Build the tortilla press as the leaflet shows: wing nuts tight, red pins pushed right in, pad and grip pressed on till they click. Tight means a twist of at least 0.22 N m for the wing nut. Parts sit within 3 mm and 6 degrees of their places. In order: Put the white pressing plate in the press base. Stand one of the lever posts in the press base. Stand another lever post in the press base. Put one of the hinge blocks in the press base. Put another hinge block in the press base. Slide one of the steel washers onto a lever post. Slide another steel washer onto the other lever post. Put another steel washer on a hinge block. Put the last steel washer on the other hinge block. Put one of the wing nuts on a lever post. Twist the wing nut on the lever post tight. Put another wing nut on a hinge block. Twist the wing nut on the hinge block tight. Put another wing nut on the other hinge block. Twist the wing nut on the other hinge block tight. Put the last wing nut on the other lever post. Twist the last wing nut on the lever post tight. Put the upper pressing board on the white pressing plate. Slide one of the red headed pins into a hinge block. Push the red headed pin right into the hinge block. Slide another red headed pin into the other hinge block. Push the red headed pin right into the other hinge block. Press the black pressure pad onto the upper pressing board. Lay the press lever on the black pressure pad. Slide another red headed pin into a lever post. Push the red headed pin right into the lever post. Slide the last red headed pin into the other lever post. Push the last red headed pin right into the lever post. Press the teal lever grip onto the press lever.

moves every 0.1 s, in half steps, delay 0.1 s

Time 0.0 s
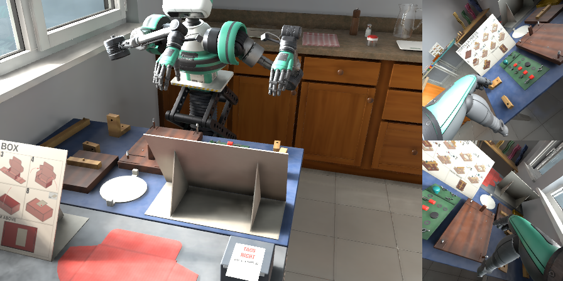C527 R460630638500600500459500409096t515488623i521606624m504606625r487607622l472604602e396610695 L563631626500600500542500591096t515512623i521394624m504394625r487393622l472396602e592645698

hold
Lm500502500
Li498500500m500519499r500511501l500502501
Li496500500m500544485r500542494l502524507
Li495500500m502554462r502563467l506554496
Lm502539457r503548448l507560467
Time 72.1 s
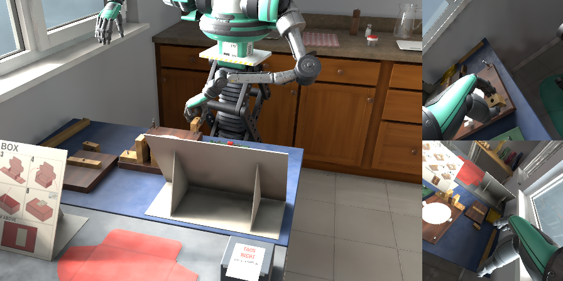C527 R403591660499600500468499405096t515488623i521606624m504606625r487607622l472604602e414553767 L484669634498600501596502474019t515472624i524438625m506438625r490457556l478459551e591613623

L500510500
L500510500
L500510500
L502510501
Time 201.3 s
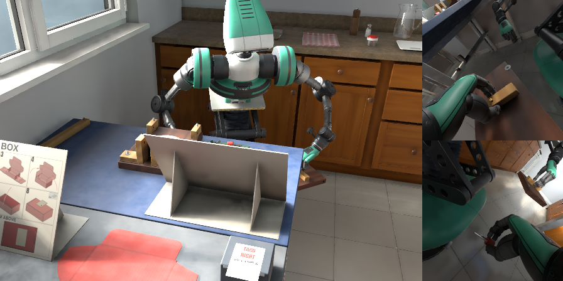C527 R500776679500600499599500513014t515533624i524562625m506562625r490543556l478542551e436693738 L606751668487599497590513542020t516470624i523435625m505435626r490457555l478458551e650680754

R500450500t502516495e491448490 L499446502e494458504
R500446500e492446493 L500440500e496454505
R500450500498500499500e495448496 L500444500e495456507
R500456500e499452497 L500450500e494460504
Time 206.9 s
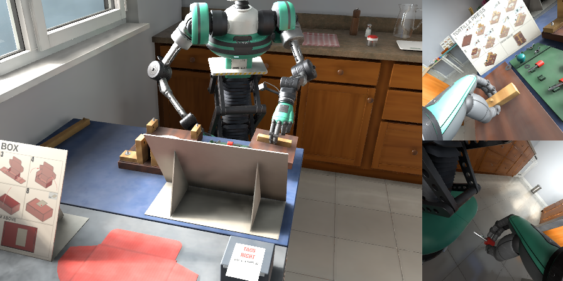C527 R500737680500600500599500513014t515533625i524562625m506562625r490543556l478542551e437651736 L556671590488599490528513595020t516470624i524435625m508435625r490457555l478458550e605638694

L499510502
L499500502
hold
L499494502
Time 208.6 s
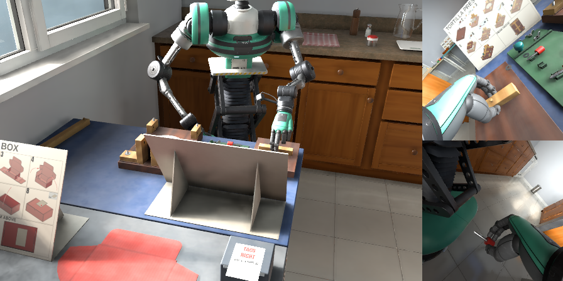C527 R500737680500600500599500513014t515533624i524562625m506562625r490543556l478542551e437651736 L559679590496599490529511595020t516470624i524435625m508435625r490457555l478458550e605639695

L501504503
L499506502
L499506502
L499504502
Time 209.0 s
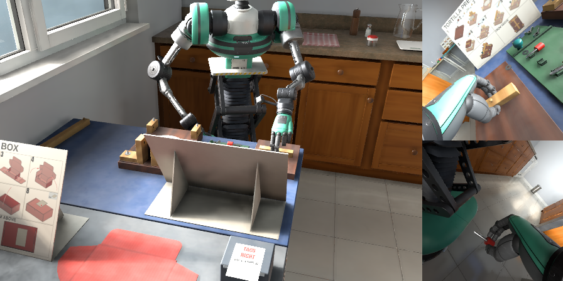C527 R500737680500600500599500513014t515533624i524562625m506562625r490543556l478542551e437651736 L559681590497599490529511595020t516470624i524435625m508435625r490457555l478458550e604639695

L499504502
L499504502
L499494502
hold
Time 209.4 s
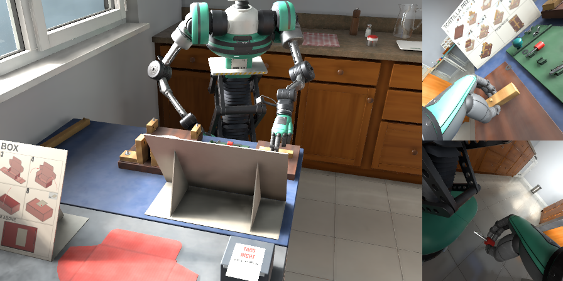C527 R500737680500600500599500513014t515533624i524562625m506562625r490543556l478542551e437651736 L559682591497599490529511595020t516470624i524435625m508435625r490457555l478458550e604639695

L500494500
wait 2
Lt504468486
R500496500 L500500500t503474490i498513495m498514493
R499478502 Lt501490497i499505499m499506498
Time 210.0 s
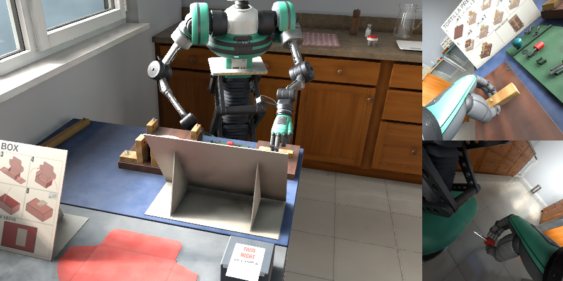C527 R500737680500600500599500513014t515533624i524562625m506562625r490543556l478542551e437651736 L559682590497599490529511595020t516470624i524435625m507435625r490457555l478458550e604639695

R499454502 L502498501t500501500i500499500m500499500
R500424500 L504480506t500501500i500499500m501499500
R500400500 L510456514t500501500i500498500m501498500
R500386500 L528436535503496499500t500502500i500498500m500499500
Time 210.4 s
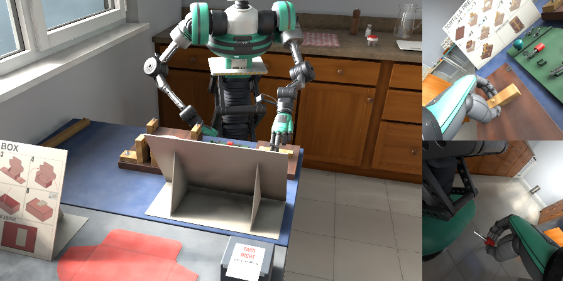C527 R500722679500600499599500513014t515533624i524562625m506562625r490543556l478542551e430645736 L560677591497599489529511595024t516472624i524433625m508433626r490457555l478458550e606639696

R501384498502504501500 L544424556504494499500t500506500i500495500m500496500r500501502l500501501
R503390478502516501500 L558428571504494499500t499508500i500492500m499493499r500502504l500501503
R508398454500530500500 L565436580504494499500i500495500r500502507l501502506
R512412430501546498500 L568444585506494500500m499497500
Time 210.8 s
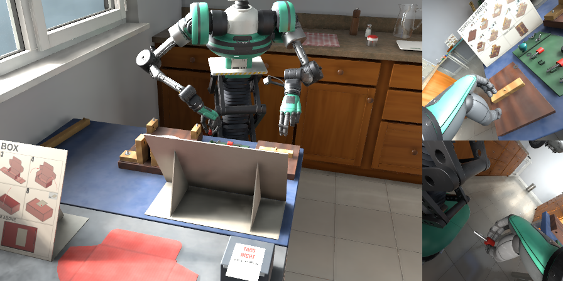C527 R500698675500600499600500502014t515533624i524562625m506562625r490543556l478542551e423637735 L572662606498600490524510596038t515479624i524426625m507427625r490459560l478460554e620642703

R513426414501558498500 L568446585506494500500l500500502
R515440402500566500500e531532473 L568446585509494499500r500500502l500500502
R518450394500570500500e544542464 L568446585509494499500r500500502l501501502
R517458390500572500500e554546455 L568446585506494500500r500500502l501501503
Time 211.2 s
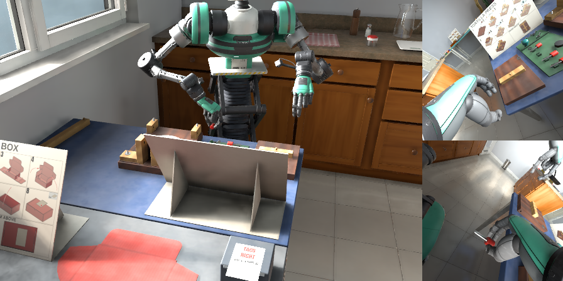C527 R504685655500600500590500456014t515533624i524562625m506562625r490543556l478542551e429642728 L586650624498600494520506598040t515481624i524426625m507426625r490459564l478461558e633641714

R517464390500572500500 L568446585506494500500r500500502
R519468390497574501500 L568448585508494501500
R518466388497574501500 L567452582508492501500
R518466388497574501500 L555468568506494500500
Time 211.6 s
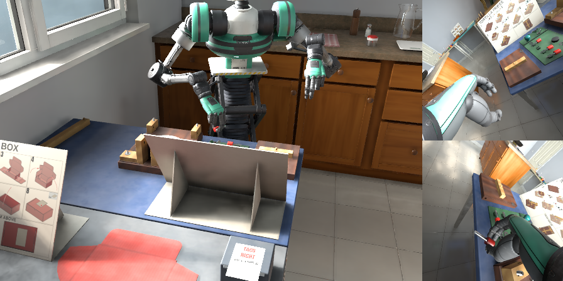C527 R507677631501600500555500416014t515533624i524562625m506562625r490543556l478542551e444651715 L601639642498600497515503599040t515481624i524426625m507426625r490459566l479461560e645637727

R518466388497574501500 L540488550505496498500
R520470388499574502500 L524502529504498499500
R520476388499574502500 L512508513
R518492398499568502500
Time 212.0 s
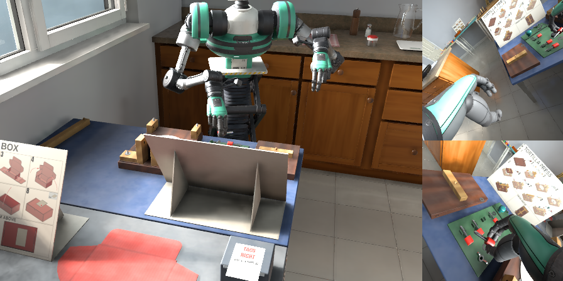C527 R511671607501600501503501400014t515533624i524562625m506562625r490543556l478542551e464650698 L607638649499600499513502599040t515481624i524426625m507426625r490459566l479461560e648636734

R517514415497556503500e573468441 L500504500
R510532446497536503500e537472462
R502542475497518501500t501515496e512488485
R498536493
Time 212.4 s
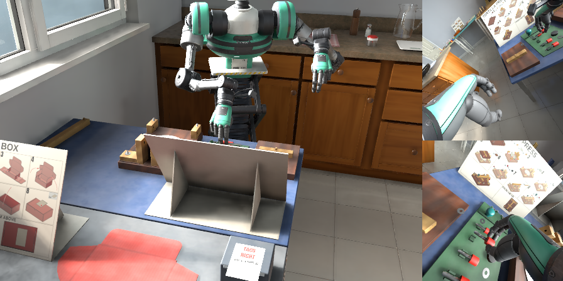C527 R513676594501600500474500404014t515533624i524562625m506562625r490543556l478542551e474645689 L607639649499600499513501599040t515481624i524426625m507426625r490459566l479461560e648636734

R500520500
R500508500
hold
hold
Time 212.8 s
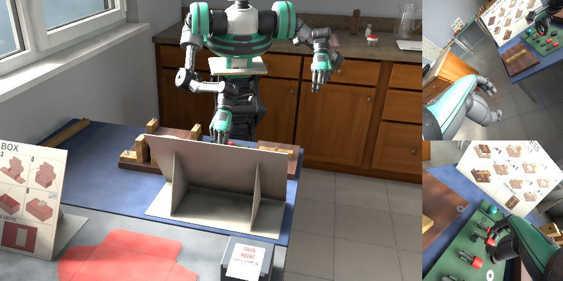C527 R513679594500600499473499404014t515533625i524562625m506562625r490543556l478542551e474646689 L607639649499600499513501599040t515481624i524426625m507426625r490459566l479461560e648636734

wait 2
R502502501
R502506501501500503500
R502508501
R502508501
R502510501500498500500
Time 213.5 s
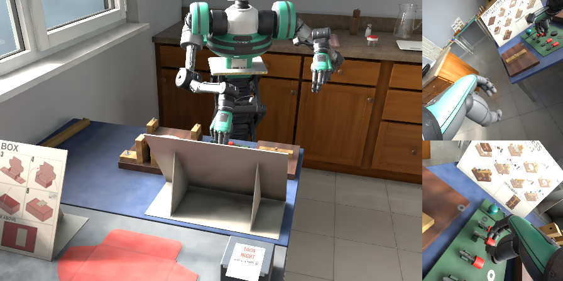C527 R514680594499600500473500404014t515533625i524562625m506562625r490543556l478542551e475646689 L607639649499600499513501599040t515481624i524426625m507426625r490459566l479461560e648636734

R500512500
R499510502501498503500
R499510502
R502510501
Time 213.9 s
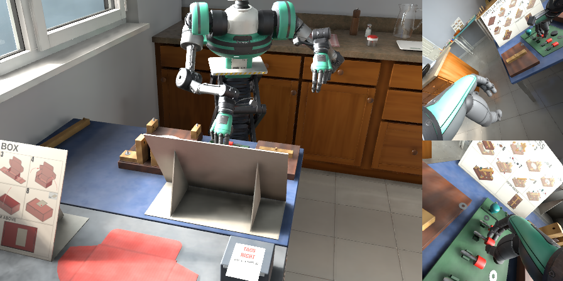C527 R514683594498600500475500403014t515533625i524562625m506562625r490543556l478542551e475646690 L607639649499600499513501599040t515481624i524426625m507426625r490459566l479461560e648636734

R500512500
R500510500
R500510500
R499508502
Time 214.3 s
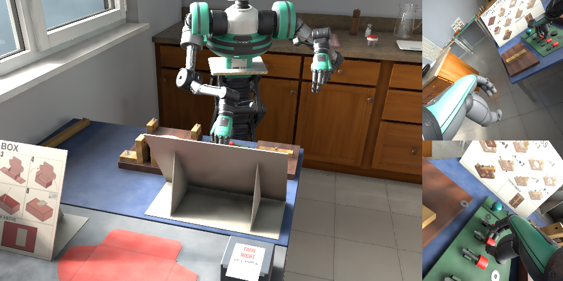C527 R514685594498600500475500403014t515533625i524562625m506562625r490543556l478542551e476646690 L607639649499600499513501599040t515481624i524426625m507426625r490459566l479461560e648636734

R499504502
R500500500
hold
R500500500
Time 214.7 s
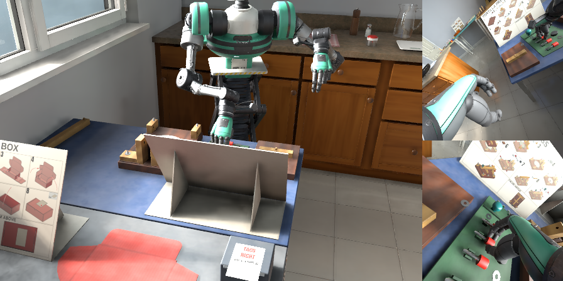C527 R514685594498600500475500403014t515533625i524562625m506562625r490543556l478542551e476646690 L607639649499600499513501599040t515481624i524426625m507426625r490459566l479461560e648636734

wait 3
Rt500508498i500496499m500496499
Rt501500500i500500501m500499500
Rt500499500i500501500m500501500
Rt500499500i500502500m500502500
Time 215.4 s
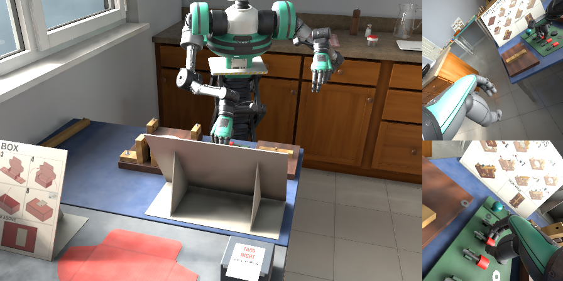C527 R514685594498600500475500403016t515532625i524563626m506562626r490543556l478542551e476646690 L607639649499600499513501599040t515481624i524426625m507426625r490459566l479461560e648636734

Rt500498500m500502500
Rt500498500i500503500m500503500
Rt500497500i500503500m500503500
Rt500496500i500502500r500500503l500499501
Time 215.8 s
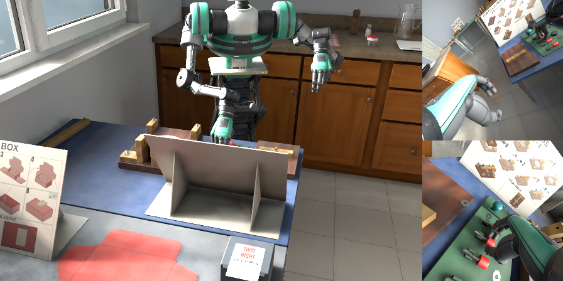C527 R514686594498600500475500403022t515529625i524566625m506566626r490543556l478542551e476646690 L607639649499600499513501599040t515481624i524426625m507426625r490459566l479461560e648636734

Rt500498500i500499500r500499504l501498505
Ri500499500r500498507l500498504
Rt500499499i500501500m500501499r500499504l501498505
Rr500500503l500499504
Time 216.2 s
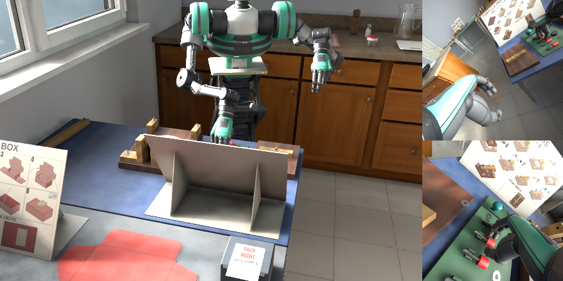C527 R514686594498600500475500403025t515527625i524566625m506567626r490541562l478540555e476646690 L607639649499600499513501599040t515481624i524426625m507426625r490459566l479461560e648636734

Rr500500502l501500504
Rl500500502
R497486503r500500502
R492464506500498500500r500499501
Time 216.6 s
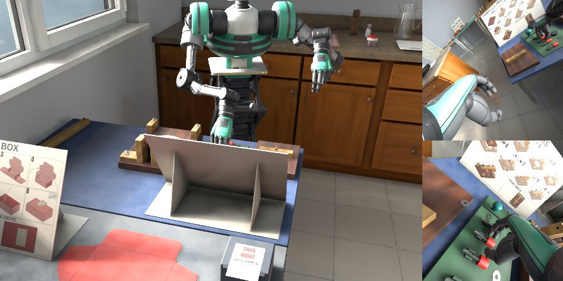C527 R514685594498600500475500403027t515526624i524568625m506568625r490541564l479539559e475646690 L607639649499600499513501599040t515481624i524426625m507426625r490459566l479461560e648636734

R476442515500494500500r500499501
R452426528500486500500
R432422542501482498500
R419426550501480498500
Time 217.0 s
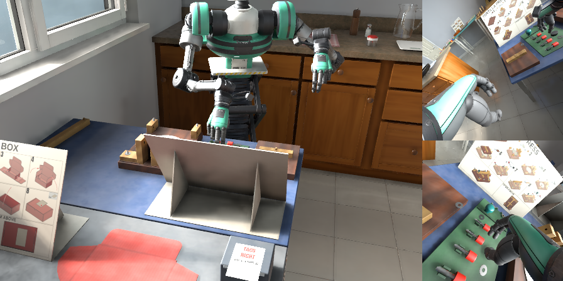C527 R507672598498600500481499402027t515526624i524568625m506568625r490540566l478539559e465647693 L607639649499600499513501599040t515481624i524426625m507426625r490459566l479461560e648636734

R414432553502478501500
R411436554502476501500
R410438553503476499500
R409438555503476499500
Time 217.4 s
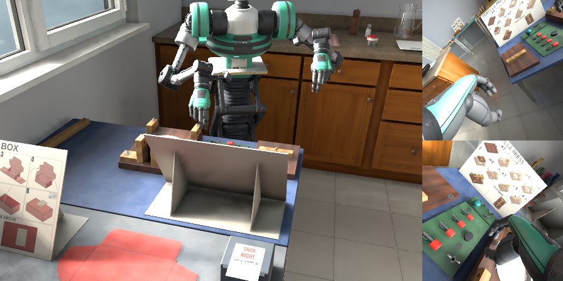C527 R488658609499600499498499400027t515526624i524568625m506568625r490540566l478539559e448645702 L607639649498600499513501599040t515481624i524426625m507426625r490459566l479461560e648636734

R409438555501476498500
R409438555501476498500
R411440556503476499500
R411442554503476499500
